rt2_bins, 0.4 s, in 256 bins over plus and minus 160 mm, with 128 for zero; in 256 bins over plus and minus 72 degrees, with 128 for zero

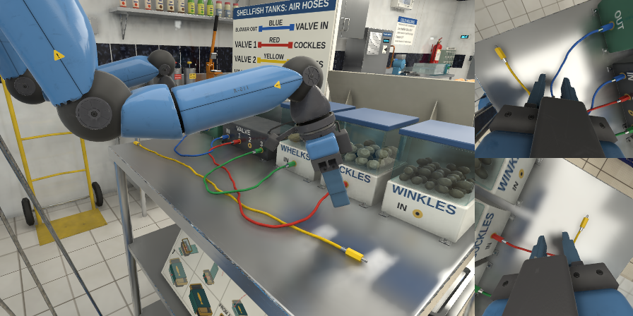R 552 -434 75, 24 -34 -91, -78 -63 3, 34. L 511 166 74, 25 31 -92, 84 -53 5, 34. Base. Camera 101 -689 324, 59 73 -35, 79 -62 3

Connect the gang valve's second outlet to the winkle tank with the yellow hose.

0 103 106 123 128 126 93 164 88 164 123 130 130 168 164 128 128 128
